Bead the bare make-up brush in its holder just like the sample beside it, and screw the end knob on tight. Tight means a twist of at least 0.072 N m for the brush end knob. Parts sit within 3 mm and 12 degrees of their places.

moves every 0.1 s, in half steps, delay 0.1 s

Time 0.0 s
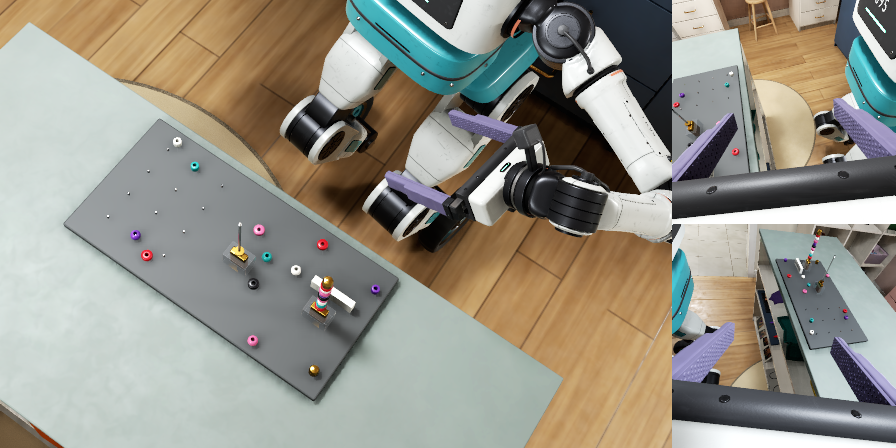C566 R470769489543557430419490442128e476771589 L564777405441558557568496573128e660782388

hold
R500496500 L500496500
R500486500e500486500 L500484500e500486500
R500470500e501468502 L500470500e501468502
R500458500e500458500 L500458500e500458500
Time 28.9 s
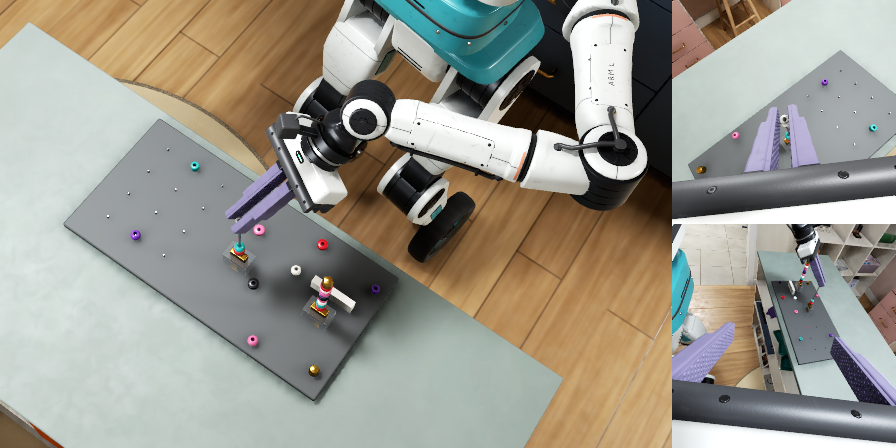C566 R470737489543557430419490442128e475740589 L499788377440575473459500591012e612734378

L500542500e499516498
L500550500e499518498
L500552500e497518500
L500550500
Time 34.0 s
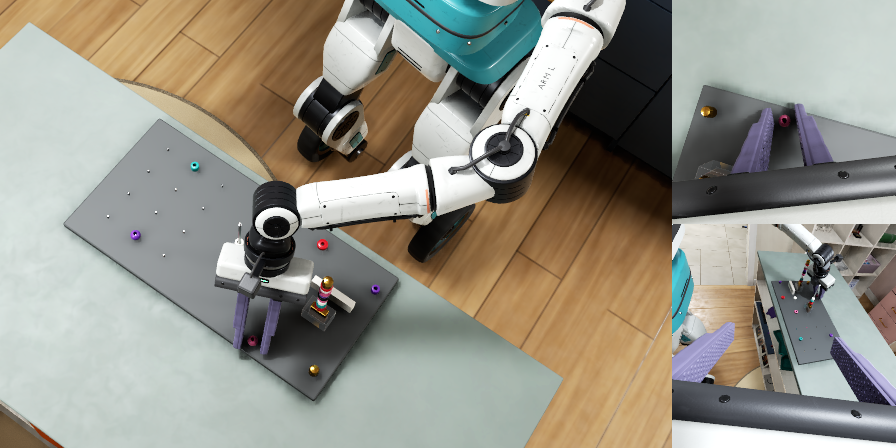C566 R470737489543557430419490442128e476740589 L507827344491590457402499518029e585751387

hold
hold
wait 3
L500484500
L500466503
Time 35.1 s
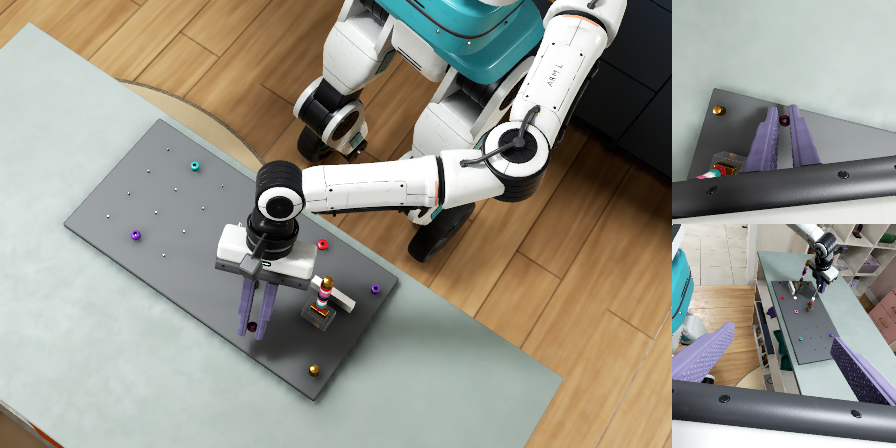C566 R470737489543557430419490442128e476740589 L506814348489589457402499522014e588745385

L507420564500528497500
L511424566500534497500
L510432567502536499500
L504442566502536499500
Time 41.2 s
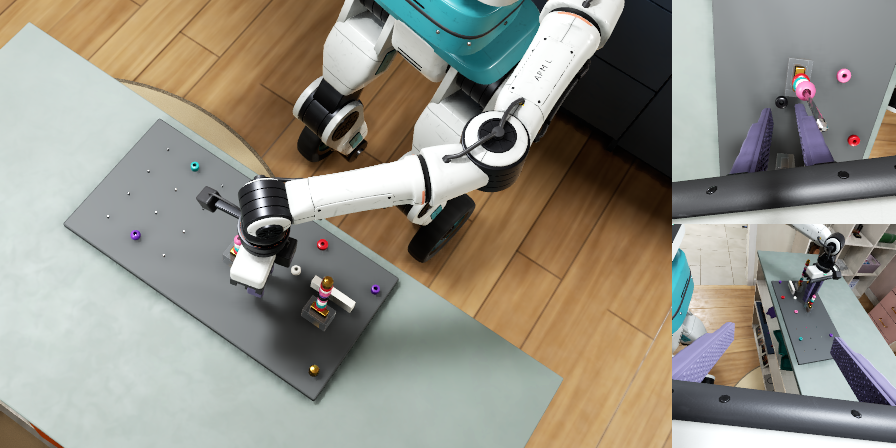C566 R470737489543557430419490442128e475740589 L509823369501600500533500594030e581747389

hold
L496508498
L496516498
L497522500
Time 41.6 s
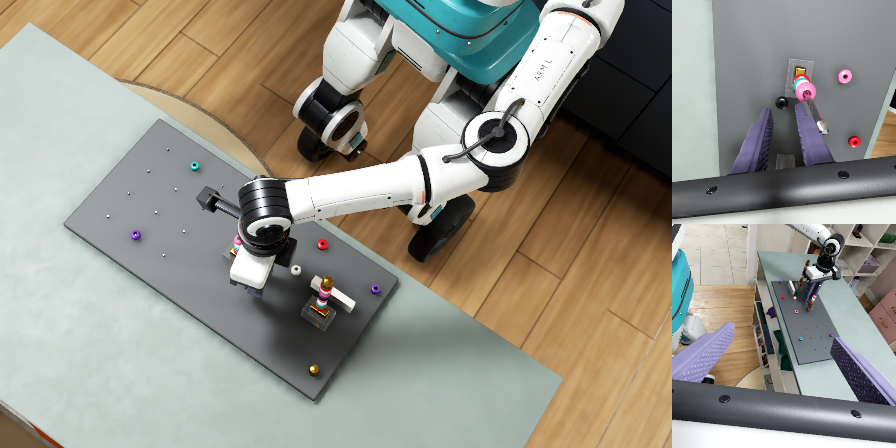C566 R470737489543557430419490442128e475740589 L509823369501600499533500594030e581747389

L499522498499500498500
L499518498
L499510498
L500504500
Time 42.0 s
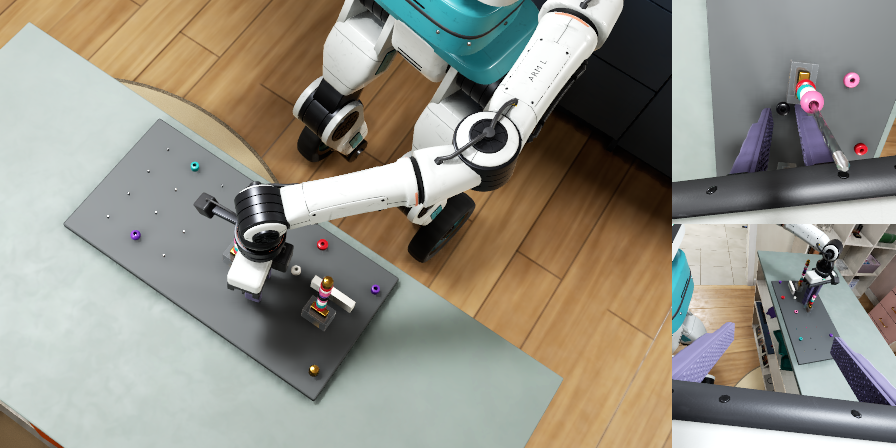C566 R470737489543557430419490442128e475740589 L509828369502600499533500594030e579749390

hold
hold
L500500500500500500477
hold
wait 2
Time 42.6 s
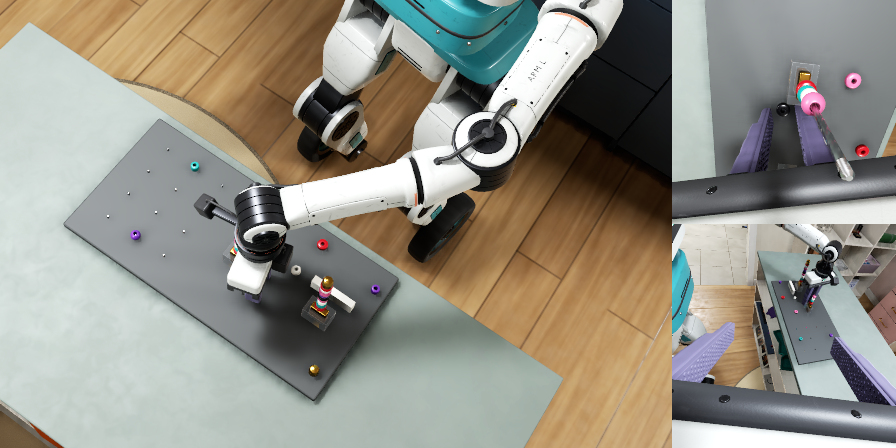C566 R470737489543557430419490442128e475740589 L509828369501600499533501594030e579750390

hold
hold
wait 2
L500486500
L502466499500498500500
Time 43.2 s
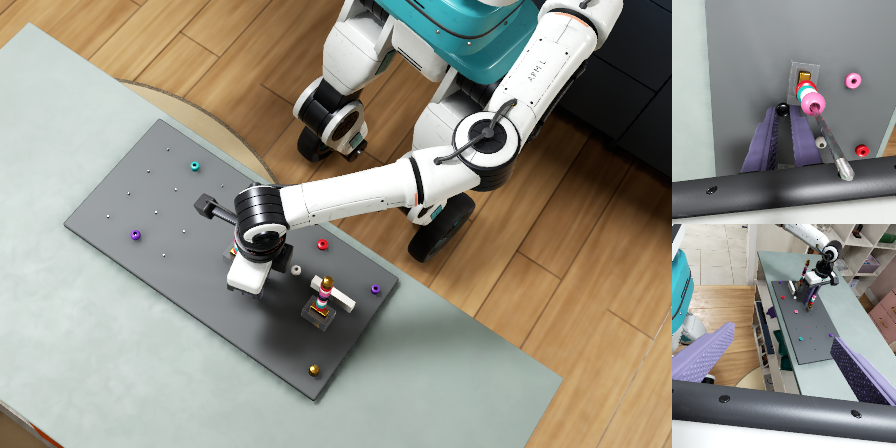C566 R470737489543557430419490442128e475740589 L509828369501600499533501594016e579750390

L509438496500490500500
L516418495500482500500
L520416497502474499500
L518426504502466499500
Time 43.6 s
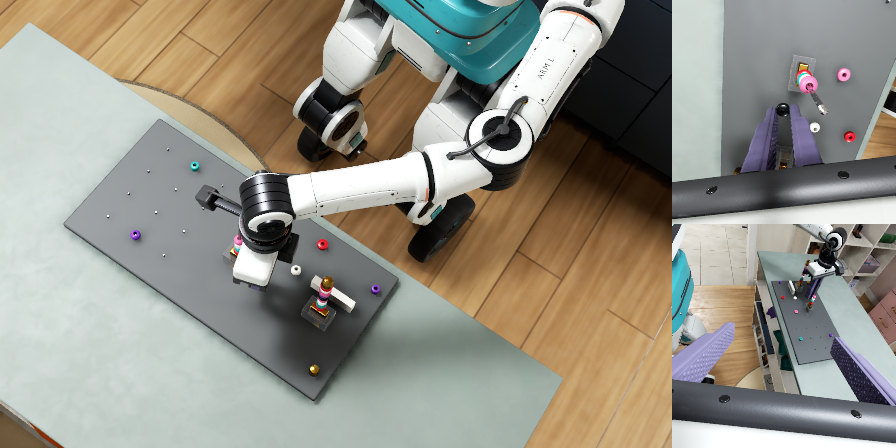C566 R470737489543557430419490442128e475740589 L510816368501600498526501597016e582743388

L508434511502464499500
L501436519502464499500
L492438526500464500500
L487440529500466500500
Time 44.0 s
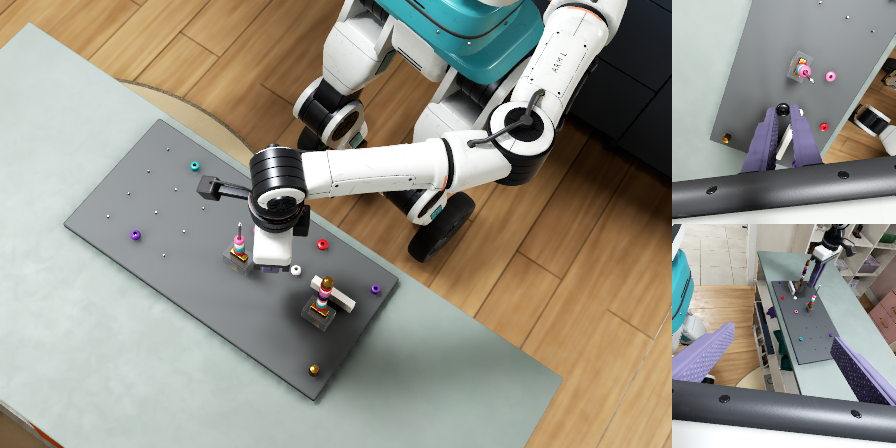C566 R470737489543557430419490442128e475740589 L513800370501600500500500600016e585736387

L484448532500468500500
L478456531500472500500
L474474526500484500500
L478490521502492499500
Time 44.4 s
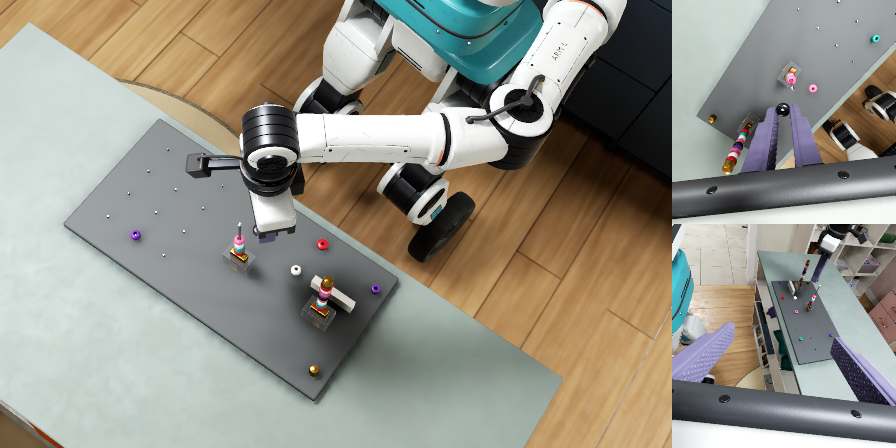C566 R470737489543557430419490442128e475740589 L509789377501600500475500597016e581730389

L485498511
hold
L500500500
hold
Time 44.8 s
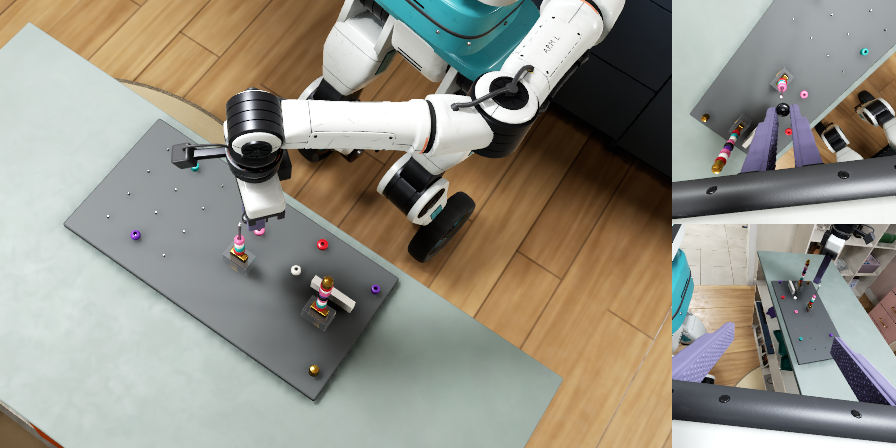C566 R470737489543557430419490442128e475740589 L505787380502600501472500596016e578729392

hold
L494500499
L488500497
L488502497498500501500
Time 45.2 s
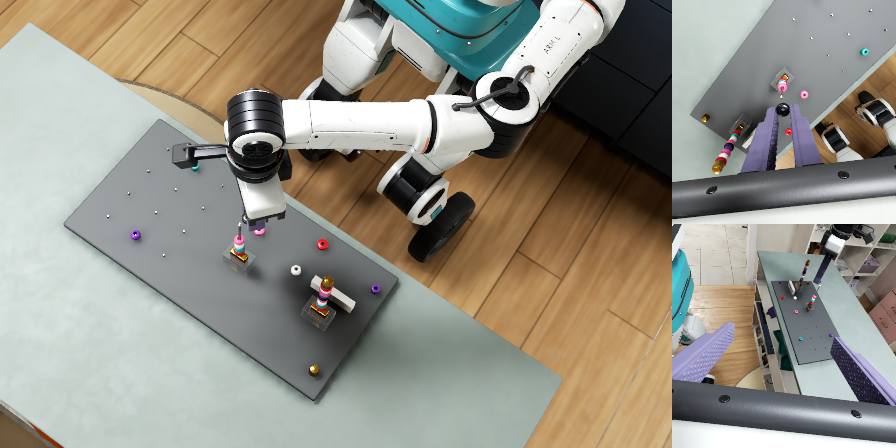C566 R470737489543557430419490442128e475740589 L505787379502600501472500596016e577729392

L490504497
L493504498
L496506498
L500508500
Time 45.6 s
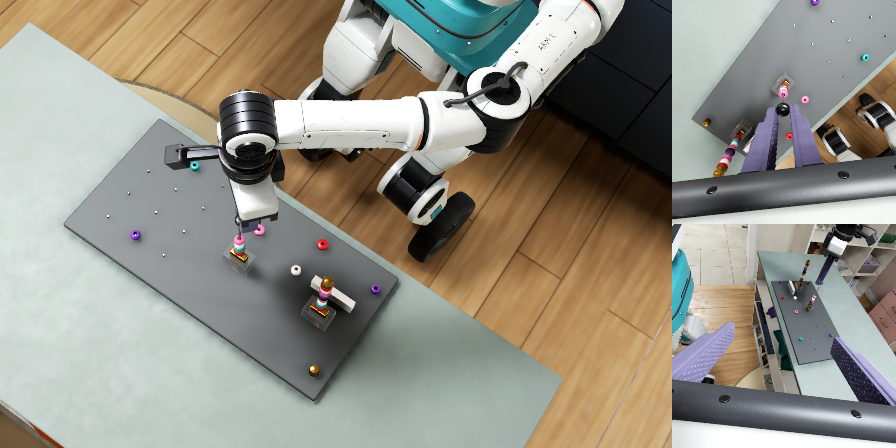C566 R470737489543557430419490442128e475740589 L503788379501600500472500596016e575730394

L500508500
L502510499
L500514500
L500522500
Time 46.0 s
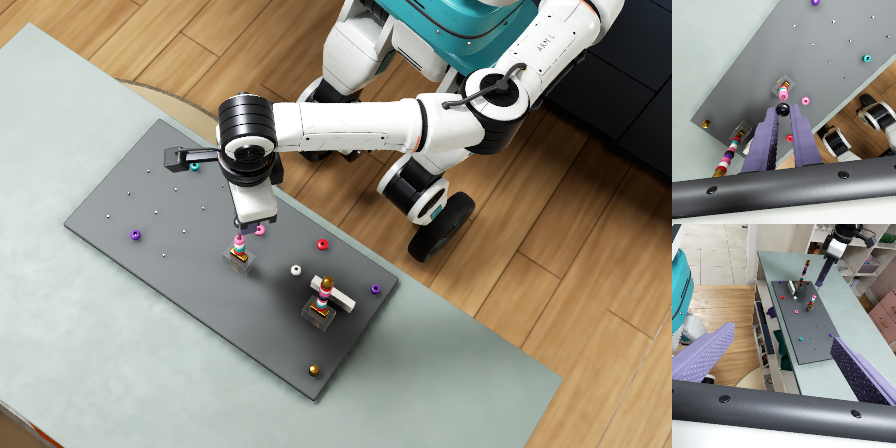C566 R470737489543557430419490442128e475740589 L503790379501600500472500596016e575730394

L500528500
L500534500
L500536500
L500534500
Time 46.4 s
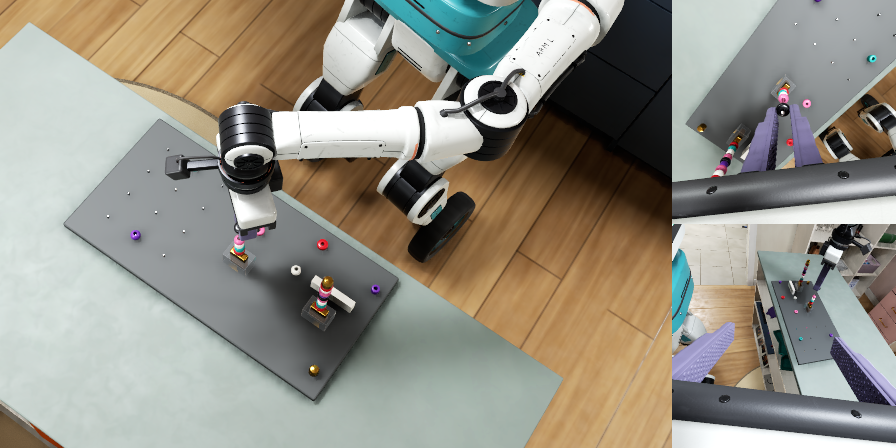C566 R470737489543557430419490442128e475740589 L503795379501600500472500596016e576733393

L500530500
L500524500
L499516498500500500515
L499508498500500500513
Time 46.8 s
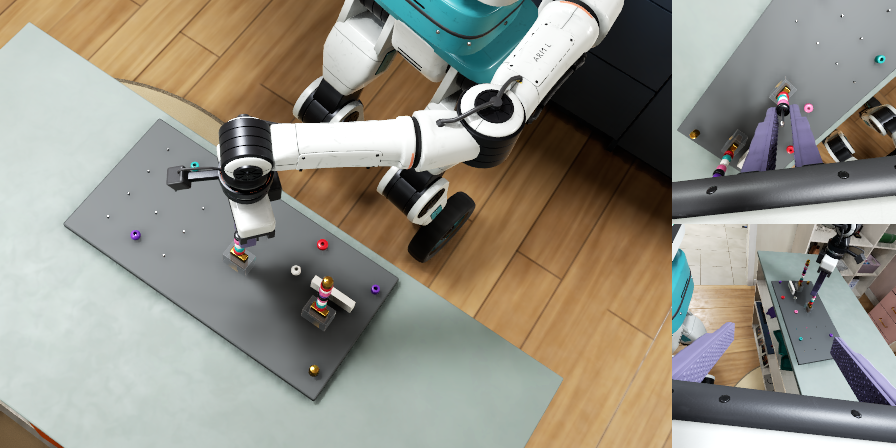C566 R470737489543557430419490442128e475740589 L503802379501600500472500596016e576737392

L500502500
hold
hold
hold
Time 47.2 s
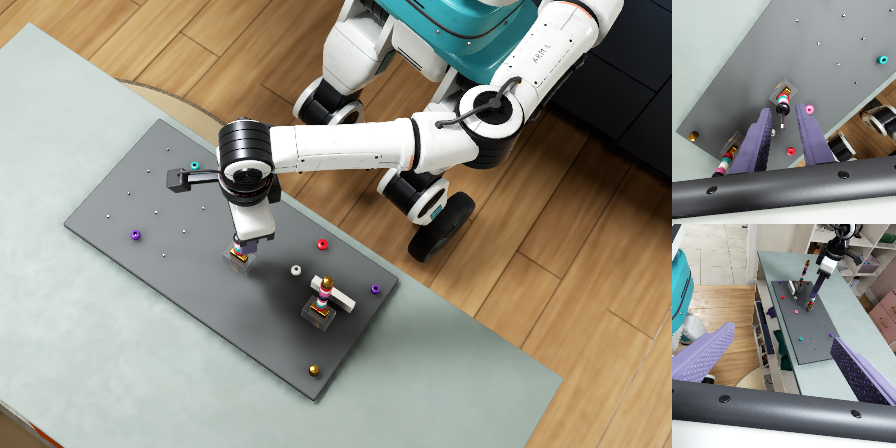C566 R470737489543557430419490442128e475740589 L503803379501600500472500596031e576737392

hold
hold
L515496504
L532494506500498503500
L555494504498490507500e574486456
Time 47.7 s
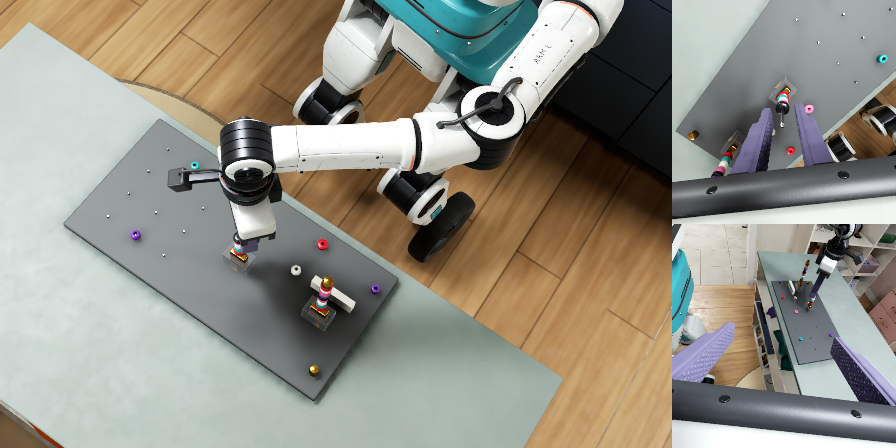C566 R470737489543557430419490442128e475740589 L504803379501600500472500596029e577737391

L573496501497482512500
L574504496495476516500
L565510490494474519500
L555514487493472520500
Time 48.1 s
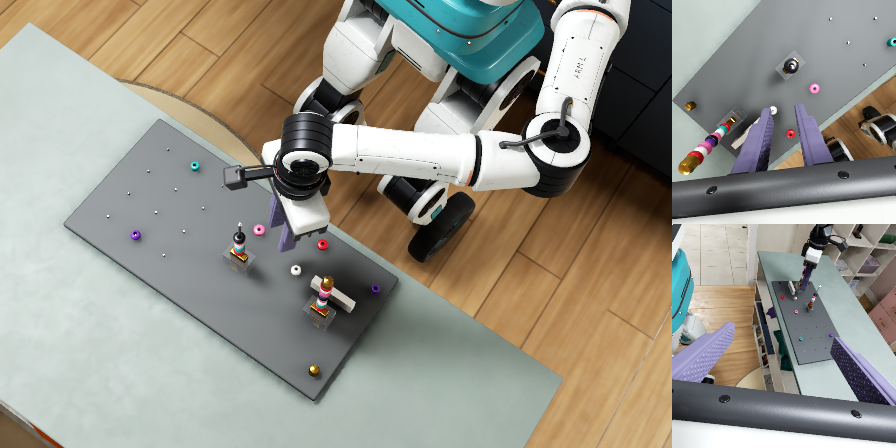C566 R471737489543557430419490442128e476740589 L518802379492600496460501592029e598735381

L551516485491472519497
L551516485490472517507
L550516483487472517500
L550516483487472517500
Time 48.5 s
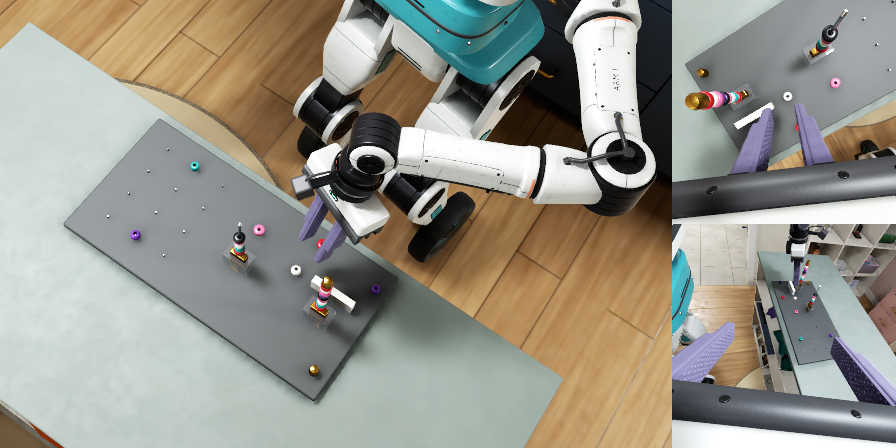C566 R470737489543557430419490442128e476740589 L530806376479597485441500581028e618737378

L548516485486472515500
L548518485483472515500
L547520483483472515500
L547520483483472515500
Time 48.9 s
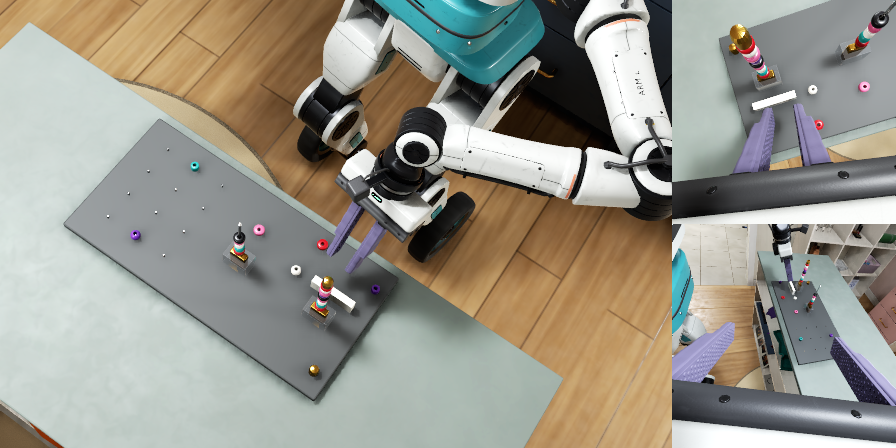C566 R470737489543557430419490442128e476740589 L541809373472591469425500567026e632740378

L547522483482472513500
L543530481483474510500
L536536481486478508500e510514503
L519536486491486504500e500514500
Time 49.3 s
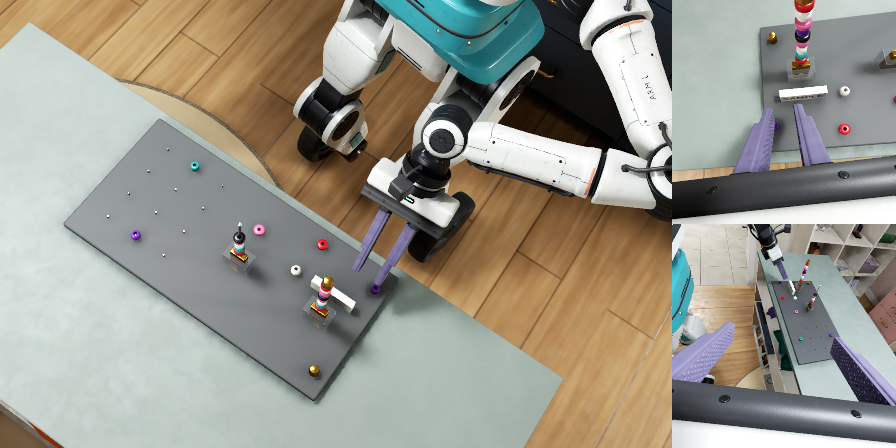C566 R470737489543557430419490442128e476740589 L551815369472583451413500550026e640745380

L506530488494494502500e494512499
L502520493e493508500
hold
hold
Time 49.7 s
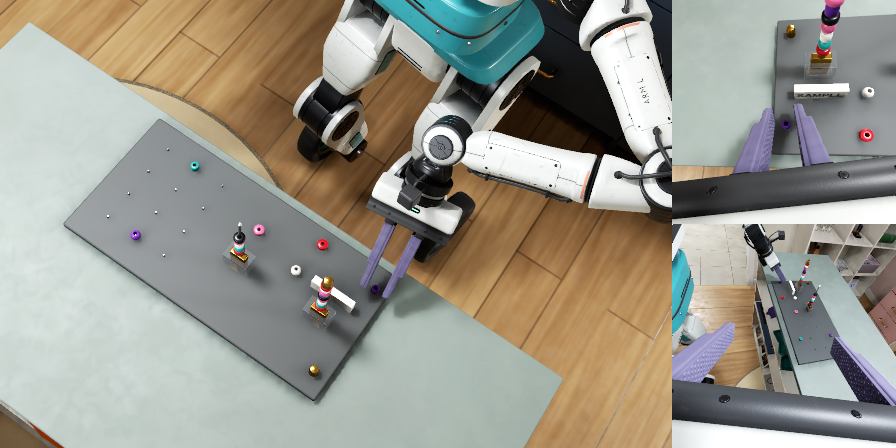C566 R470737489543557430419490442128e475740589 L554821367473580446410500544026e640747380

hold
L498508501
L500516500
L500520500
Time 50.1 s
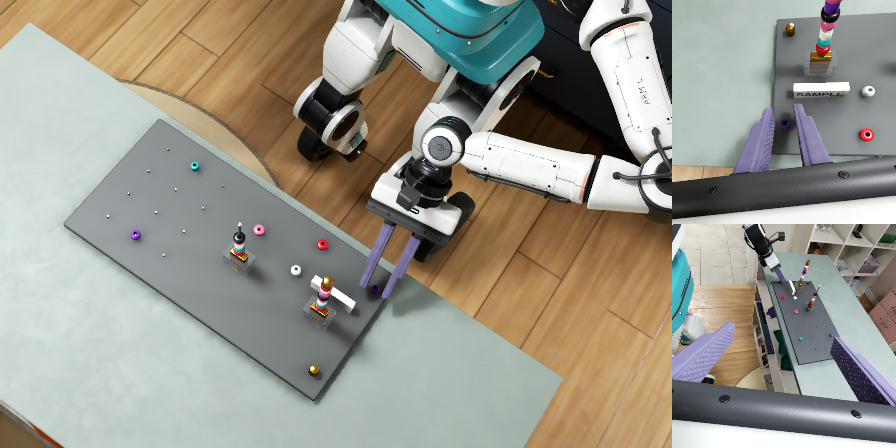C566 R470737489543557430419490442128e476740589 L553822367473580446410500544026e640747380

L500520500
L499516498
L500512500
hold
